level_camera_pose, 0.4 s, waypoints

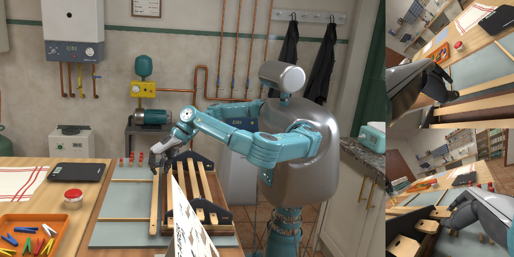R -73 589 1337, 8 48 -87, -100 0 -9, 11, tips 16 29 125, 15 64 125, 7 45 63. L -85 501 1036, 0 100 0, 91 -1 42, 14, tips 15 -26 125, 15 -67 125, 6 -44 74. Base. Camera 1516, 2 31 95, 100 -6 0
R482647584508548413400500491011t500500500i500500500m500500500 L479625509500600500591499542014t500500500i500500500m500500500 B500500500

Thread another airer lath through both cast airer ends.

R482647583508547412400500491000t500503499i500497500m500499505 L479625509501600500591499542014m500500499
